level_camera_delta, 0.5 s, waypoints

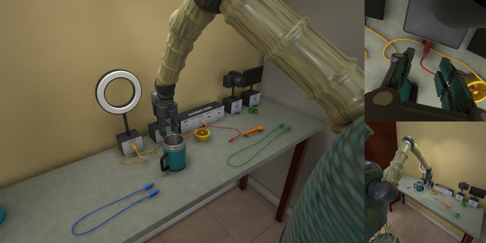R -85 543 834, 0 100 0, 82 0 57, 50. Base. Camera 624, -2 51 86, 100 4 0

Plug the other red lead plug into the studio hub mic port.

R616488523501434499525 B500500500
